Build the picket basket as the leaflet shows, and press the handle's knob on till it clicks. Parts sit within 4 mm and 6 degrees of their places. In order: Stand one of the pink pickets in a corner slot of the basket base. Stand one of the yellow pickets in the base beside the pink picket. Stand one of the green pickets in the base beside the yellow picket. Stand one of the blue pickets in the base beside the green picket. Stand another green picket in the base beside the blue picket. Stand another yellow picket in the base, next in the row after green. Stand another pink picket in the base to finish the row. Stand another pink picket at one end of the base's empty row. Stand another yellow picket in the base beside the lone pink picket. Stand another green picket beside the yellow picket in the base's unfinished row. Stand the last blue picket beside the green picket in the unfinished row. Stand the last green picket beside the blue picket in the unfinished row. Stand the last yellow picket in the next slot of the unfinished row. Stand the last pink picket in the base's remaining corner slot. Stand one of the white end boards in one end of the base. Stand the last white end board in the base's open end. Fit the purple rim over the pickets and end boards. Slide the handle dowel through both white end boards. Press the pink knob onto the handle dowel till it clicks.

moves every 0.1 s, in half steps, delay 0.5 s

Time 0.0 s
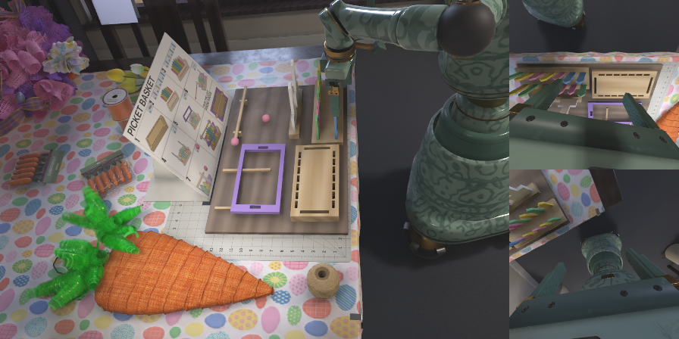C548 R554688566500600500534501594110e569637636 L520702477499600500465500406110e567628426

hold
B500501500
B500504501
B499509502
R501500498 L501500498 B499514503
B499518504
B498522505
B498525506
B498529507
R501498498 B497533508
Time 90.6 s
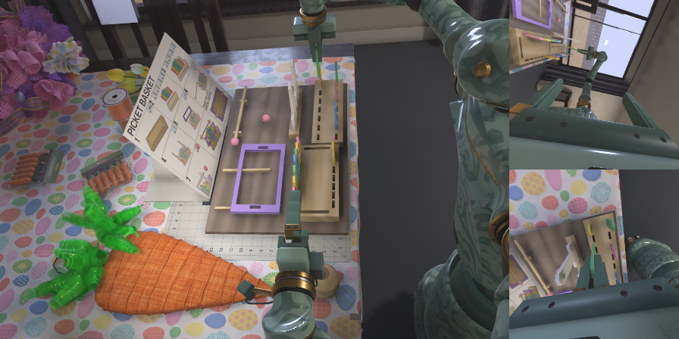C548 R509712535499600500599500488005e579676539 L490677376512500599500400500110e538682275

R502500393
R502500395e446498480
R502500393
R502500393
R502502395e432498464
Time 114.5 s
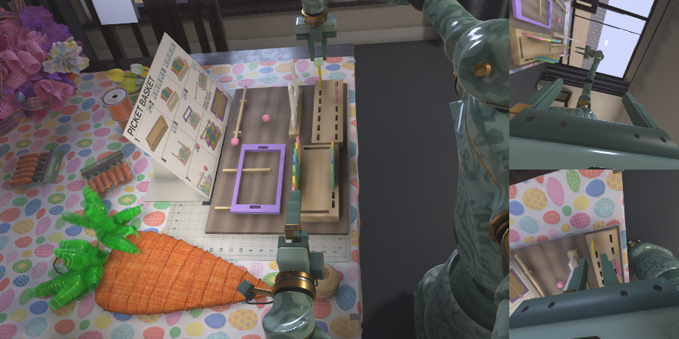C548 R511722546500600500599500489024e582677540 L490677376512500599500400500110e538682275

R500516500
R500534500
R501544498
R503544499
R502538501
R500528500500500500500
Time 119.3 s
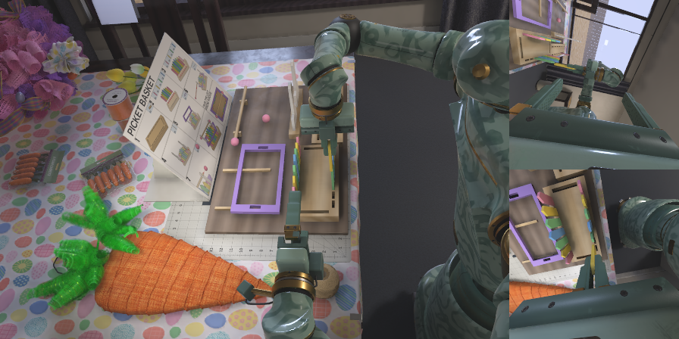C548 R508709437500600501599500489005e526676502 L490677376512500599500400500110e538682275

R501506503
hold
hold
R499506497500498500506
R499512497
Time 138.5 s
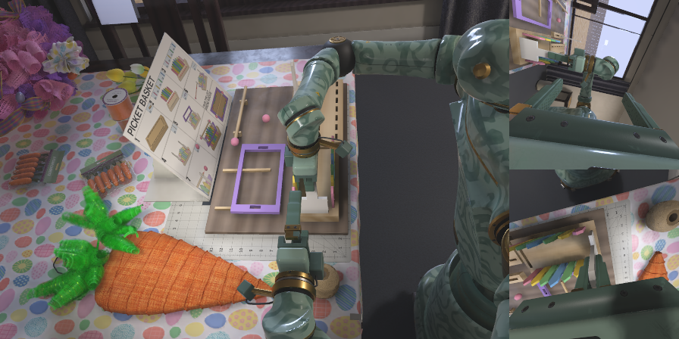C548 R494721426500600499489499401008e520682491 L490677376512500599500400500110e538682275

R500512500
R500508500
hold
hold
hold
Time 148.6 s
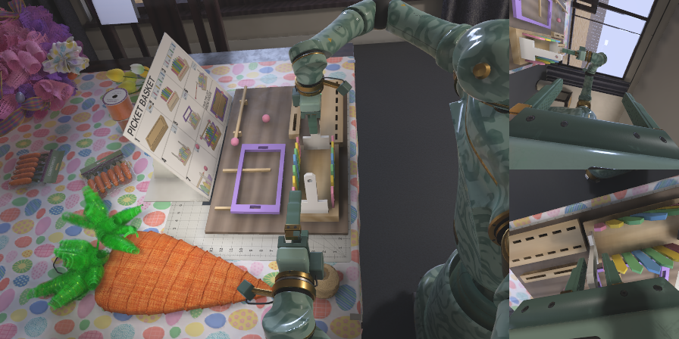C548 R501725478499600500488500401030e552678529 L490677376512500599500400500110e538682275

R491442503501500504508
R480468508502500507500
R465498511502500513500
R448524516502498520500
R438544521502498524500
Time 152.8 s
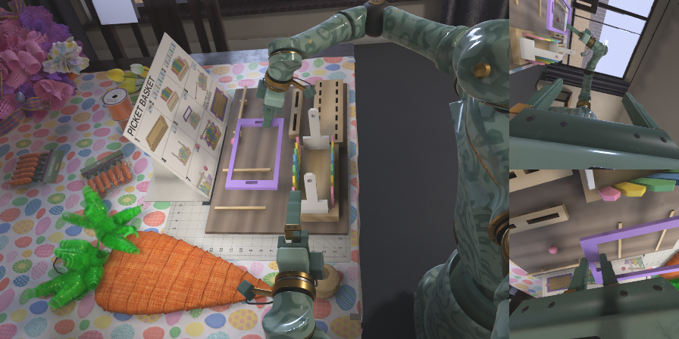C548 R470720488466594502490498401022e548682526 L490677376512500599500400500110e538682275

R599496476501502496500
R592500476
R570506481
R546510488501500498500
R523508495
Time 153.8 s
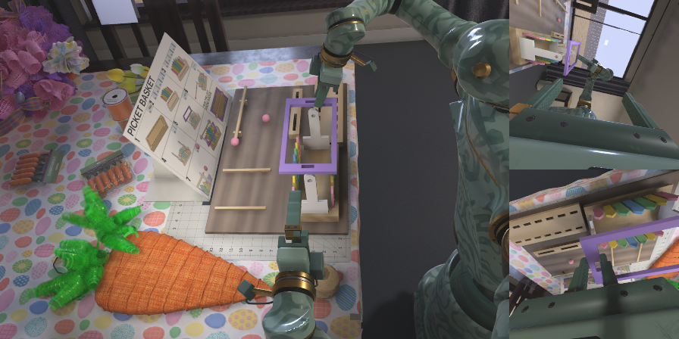C548 R506704479468595504489501401022e562672534 L490677376512500599500400500110e538682275

R500526500
R502528501
R502536501
R503548499
R500556500
R500558500
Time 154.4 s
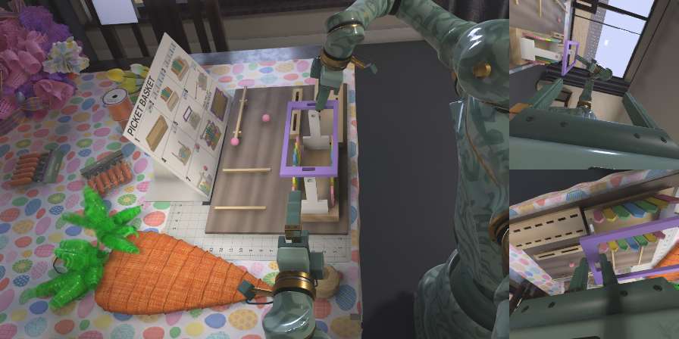C548 R506707479470595504488500401022e561673534 L490677376512500599500400500110e538682275

R502558501
R503556499
R503546499
R503530499
R502514501
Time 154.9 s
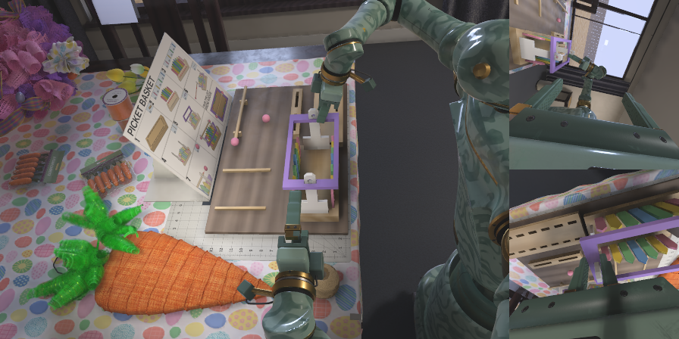C548 R506719479471596504488500401022e563678534 L490677376512500599500400500110e538682275

hold
hold
hold
R500502500500500500510
R500502500500500500509
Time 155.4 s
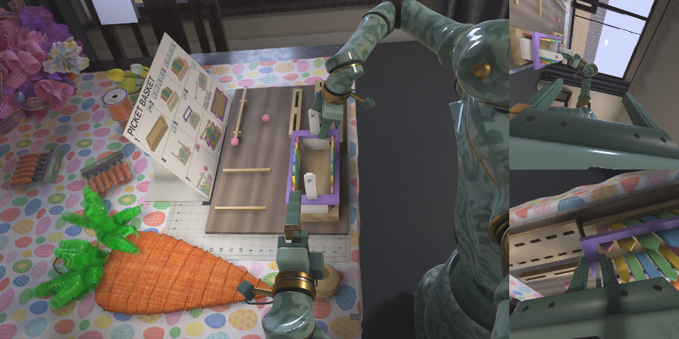C548 R506732479471596504488500401022e564684535 L490677376512500599500400500110e538682275

hold
hold
R503482499
R502456501
R500428500
R500408500
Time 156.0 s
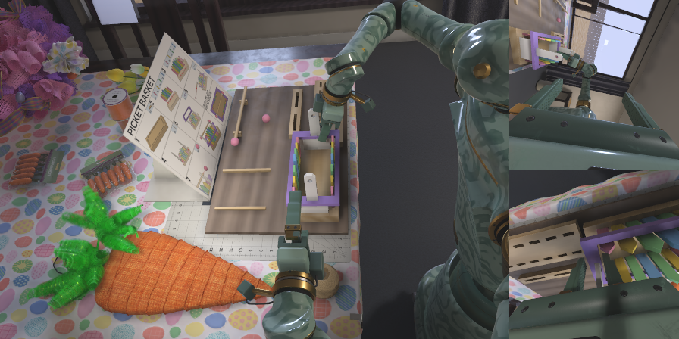C548 R506733479471596504488501401031e564684535 L490677376512500599500400500110e538682275

R500406500500498500500
R497414503502496501500
R486436510504488499491
R472466520507476498500
R458494532511464498500
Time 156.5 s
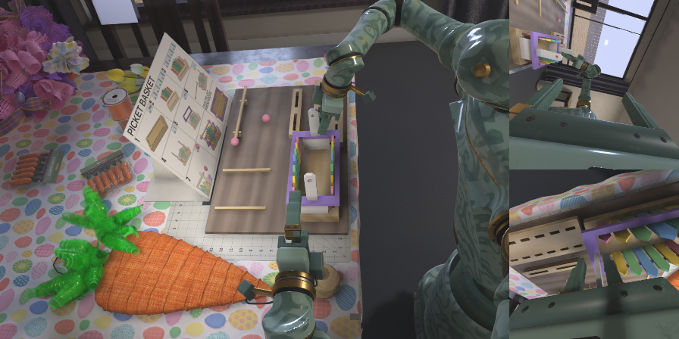C548 R506724479471596504488500401031e563681535 L490677376512500599500400500110e538682275

R443512544515450499500
R435522548517444499500
R433524549518442498500
R433524549518442498500
R433524549519442500500
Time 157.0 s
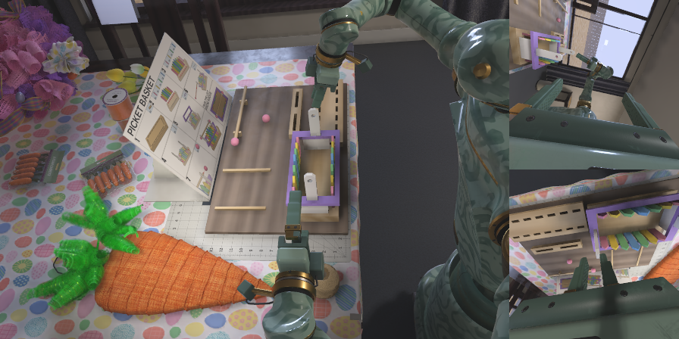C548 R502705481471596503499503400022e561672534 L490677376512500599500400500110e538682275

R435524550519442500500
R433524549517442499500
R433524549517440499500
R433524549519440500500
R431532548517444499500
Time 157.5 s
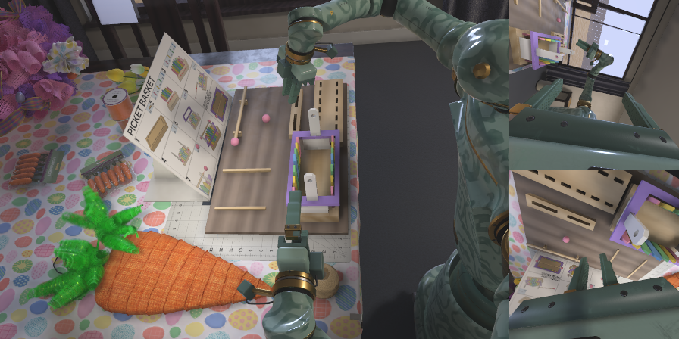C548 R485710494472596503548517414022e558673532 L490677376512500599500400500110e538682275

R430544544515448499500
R433562536513458500500
R443576525510474501500
R458574513506486502500
R473560506
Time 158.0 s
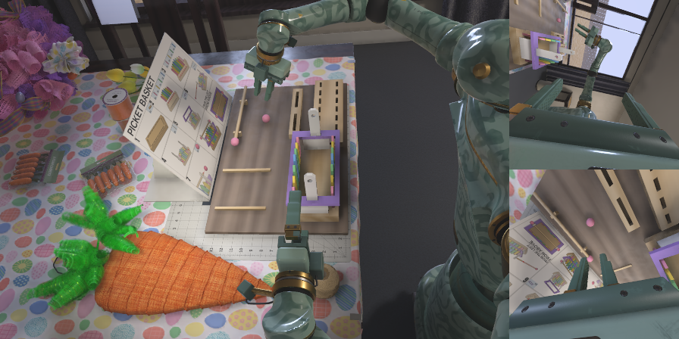C548 R467716507472596503586527456022e550673528 L490677376512500599500400500110e538682275

R485538501
R494516500
hold
hold
R497518503
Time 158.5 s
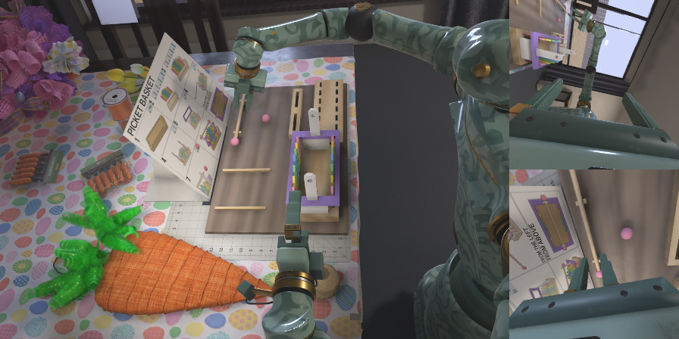C548 R450733516472596503595528489022e538679518 L490677376512500599500400500110e538682275

R492536506
R491540508
R494534506
R497518503
hold
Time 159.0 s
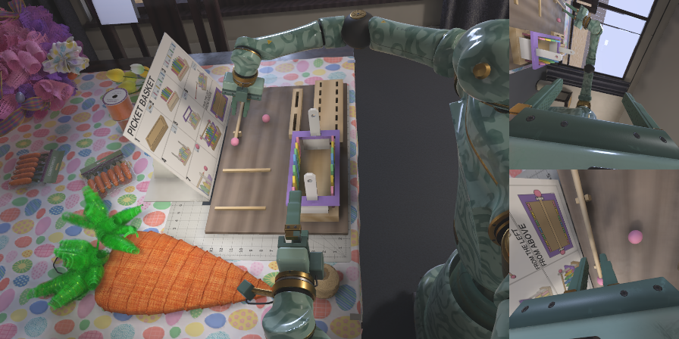C548 R448738516471596503595529489022e536682516 L490677376512500599500400500110e538682275

hold
R502498501500500500478
hold
hold
hold
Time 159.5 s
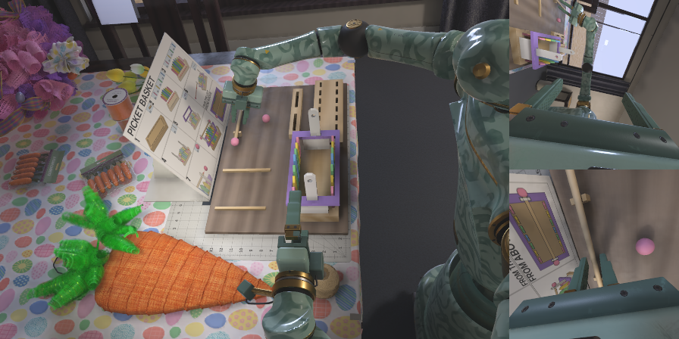C548 R446747518471596503595529489022e534686513 L490677376512500599500400500110e538682275

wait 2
R501474496 L504518512499500502460
R505450491 L506538527499498502460
R516440472 L506554538500498500460
R525440451 L506562544500500500470
R531436439 L507566547
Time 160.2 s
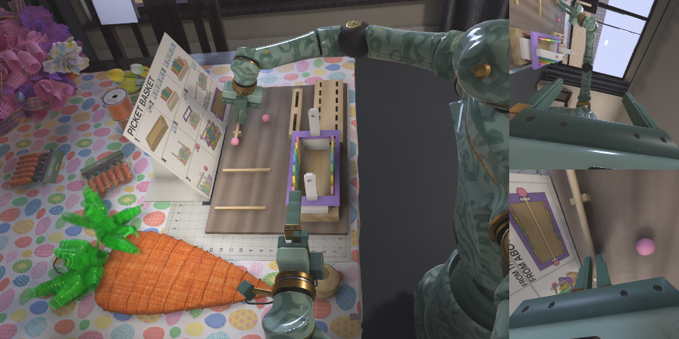C548 R446747518471596503595529489009e534686513 L490677376512500599500400500110e538682275

R536434432 L509562543
R539432427 L507548534
R540432425 L505532523
R539432427 L502516511
R537434428
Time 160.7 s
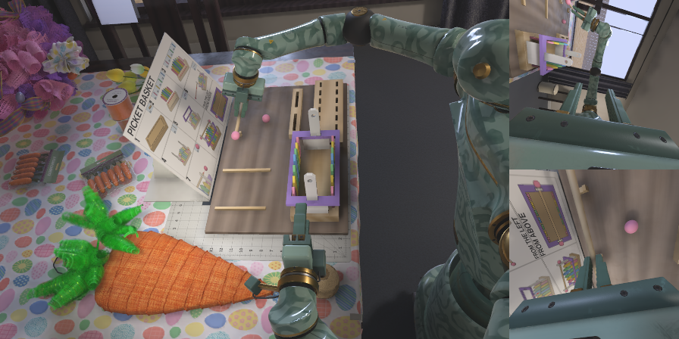C548 R450733510471596504595530489009e537680517 L491690386512500599500400500044e535687278

R538438424501500498500
R542442419
R546452414498500493500
R546464412497500491500
R548476408498500489500
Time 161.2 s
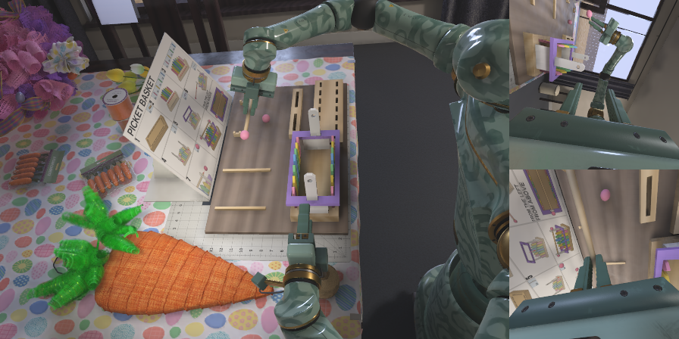C548 R460715491471596503595529489009e540671520 L492700392512500599500400500044e531693282

R551486405498500487500
R553494404499500485500
R553498406499500485500
R553500406497500484500
R550500407497500484500
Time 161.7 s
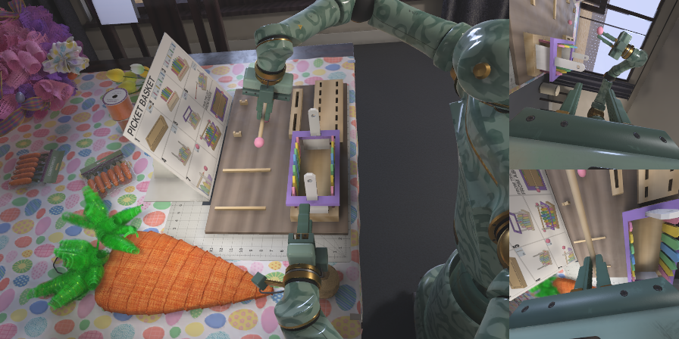C548 R472703468475597503596525489009e537662516 L492700392512500599500400500044e531693282

R550500407497498484500
R548500413497498484500
R539498433498500489500
R528498455498500493500
R515500475
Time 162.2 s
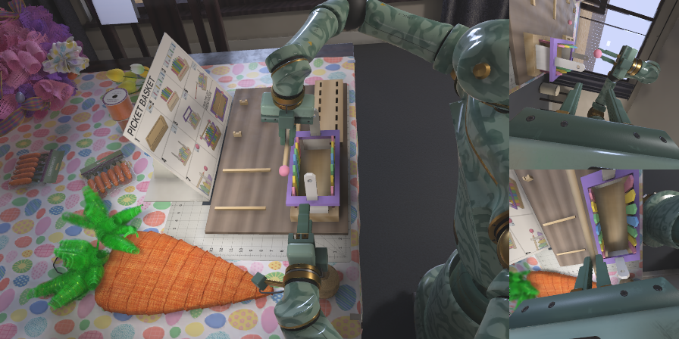C548 R485702442489599502599511488009e529659504 L492700392512500599500400500044e531693282

R505500491499500497500
hold
hold
L507502517
L510506533502500501500
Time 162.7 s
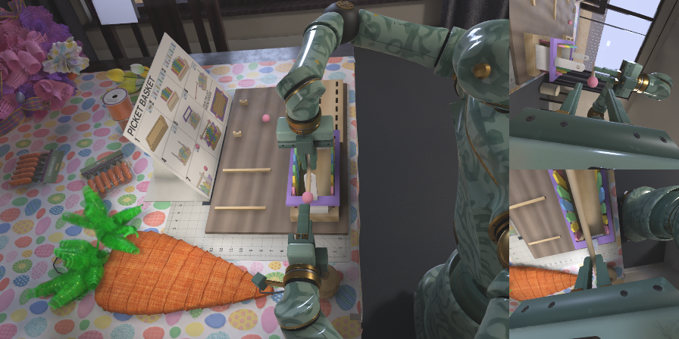C548 R496702424499600500599501489009e522658490 L492699392512500599500400500044e531693282

L511504537
L508500532
L507498530
L506498527500500500500
L503500516
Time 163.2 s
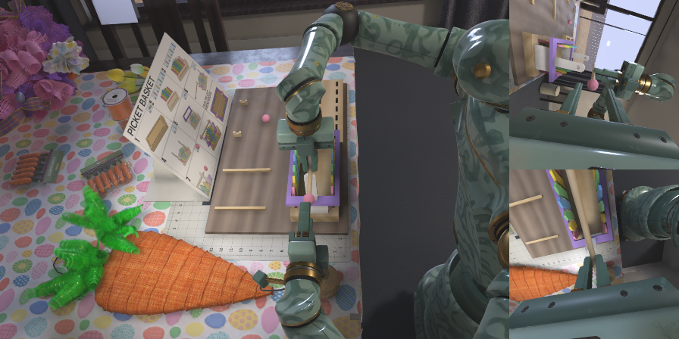C548 R496702423500600500599500489009e522659489 L493700395512500599500400500044e530693283

hold
hold
L503498499500500500460
L502498501500500500460
L500498500500500500464
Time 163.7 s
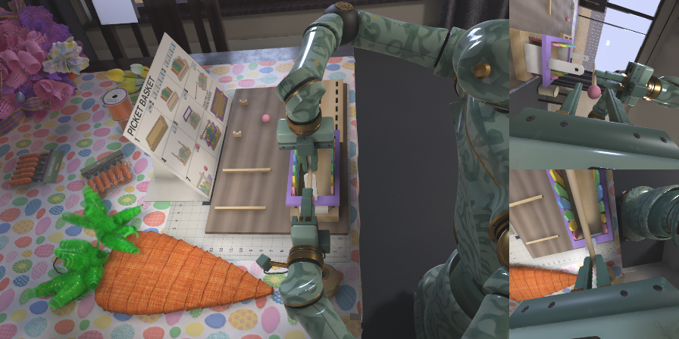C548 R496702423500600500599500489009e522659489 L494700403512499599500400499044e526696287

hold
hold
L502500501
hold
hold
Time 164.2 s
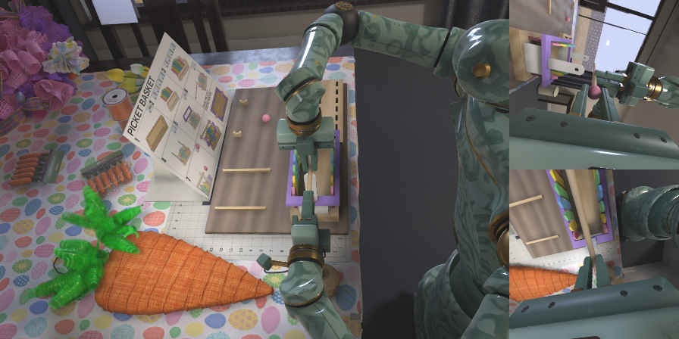C548 R496702423500600500599500489009e522659489 L494700403512499599500400499022e526696288

hold
R500498500500500500533
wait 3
R504498514 L499498485
R506496538 L494498456
R508494564 L489500427e533482465
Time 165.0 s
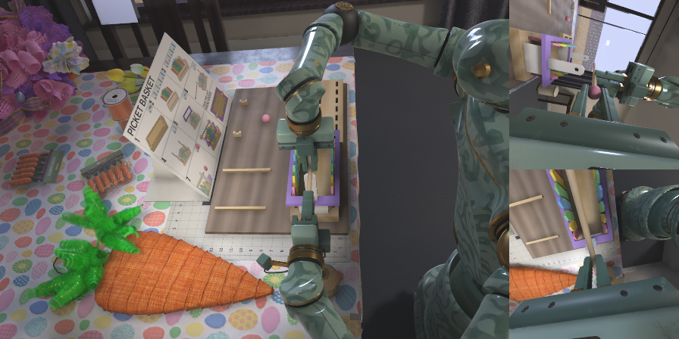C548 R496702423500600500599500489017e522659489 L494701403512499599500400499022e526696288

R508494583 L485500406e541476459
R509492594 L484498397
R510490596 L485498396
R512492597 L486500396500502500500
R512492595501500498500 L484504402
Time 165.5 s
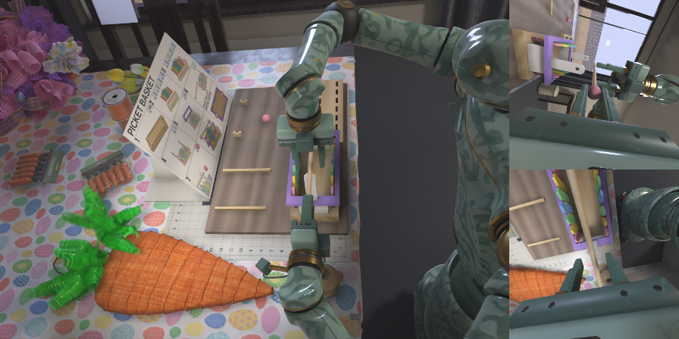C548 R496701427500600500599500489042e523658493 L493701399512499599500400499022e528695285

R510492596 L487516420
R510494596 L491536444
R510506590 L498548470
R507524578 L500552487
R505544561 L502540494
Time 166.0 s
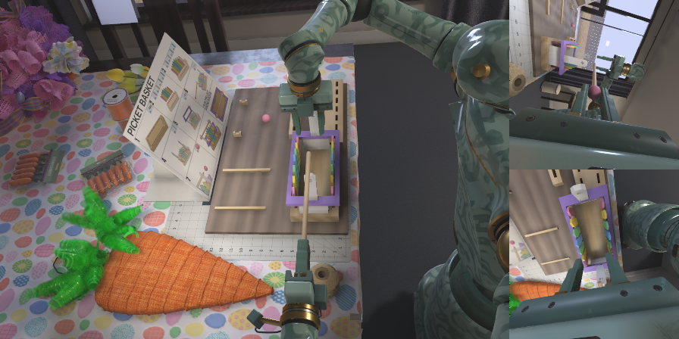C548 R498700452500600499599500489042e536658512 L489701372512499599500400499022e540690275

R504564539500500500500
R505568523 L502504501
R504554512
R503534505 L500498500
hold
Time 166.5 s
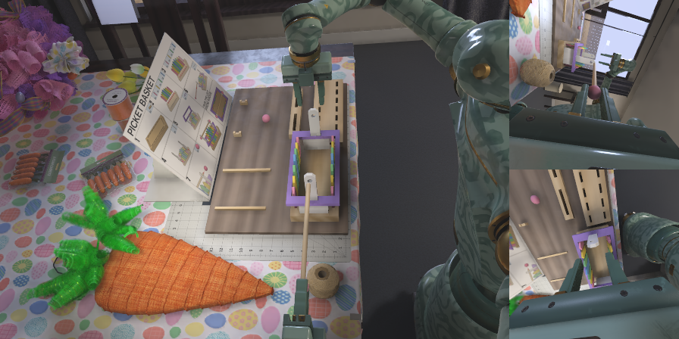C548 R501701477501600499599499489042e551660526 L487710358512499599500400499022e543692274

hold
hold
R503496497500500500473
R506494496
L503498505
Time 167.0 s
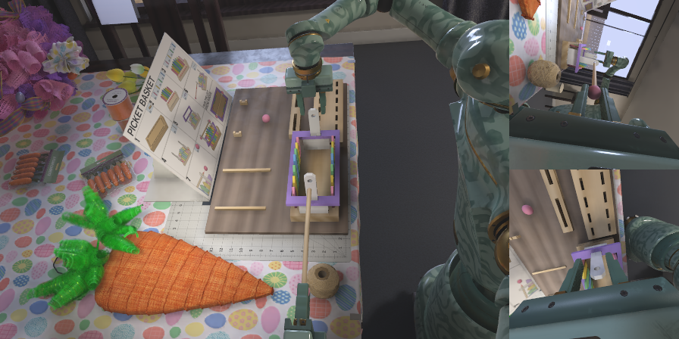C548 R501716483501600499599499489042e555667530 L487713358512499599500400499022e543692274

L504498512498500499500
L504496514
L504496514
R501498496 L503496516499500502500
R500498494 L503498516
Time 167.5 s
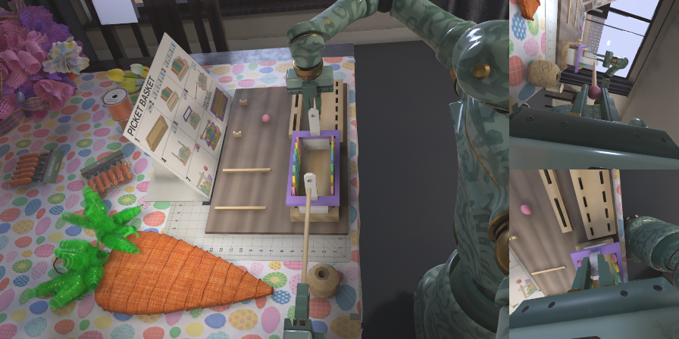C548 R502716482501600499599499489015e555667530 L487713358512499599500400499022e543692274

R500500494 L504498518
R500500494 L504500520
L504500520
L504498520e492496504
L506498527
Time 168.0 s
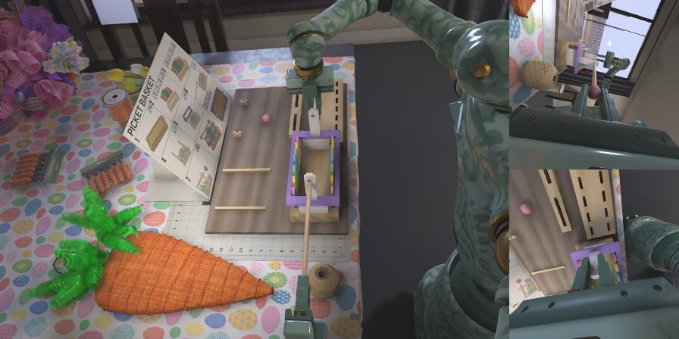C548 R502716482501600499599499489015e555667530 L488712362512500599501400500022e542692275

L507498530
L507498534
L507498534
L508498528
hold
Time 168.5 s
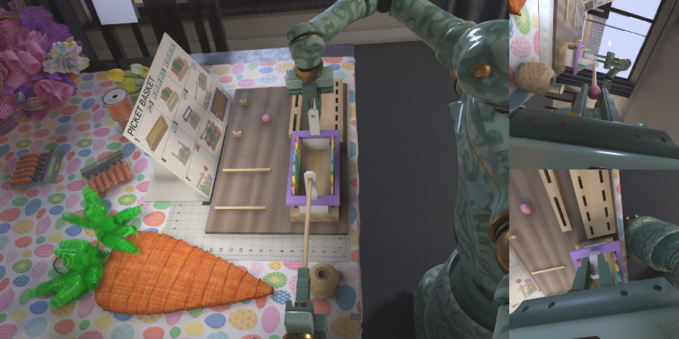C548 R502716482501600500599499488015e554667530 L488712366512501599501400501022e541693275

hold
hold
L509498541
L513498568
L515498581
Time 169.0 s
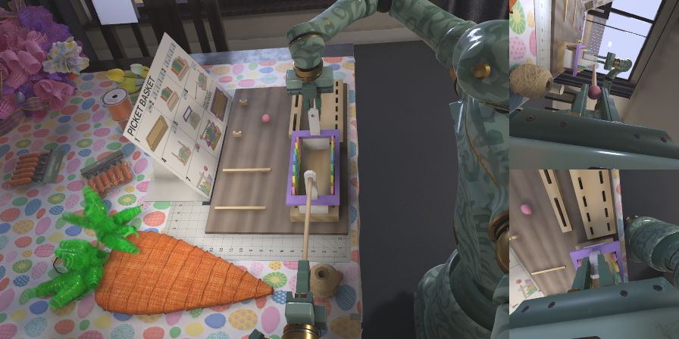C548 R502716482501600500599499488015e554667530 L488712370512501599501400501022e539693276

L516498584
L518498584
L518498584500500500500
L517498586
L517498586502500501500e461516540
L517498586
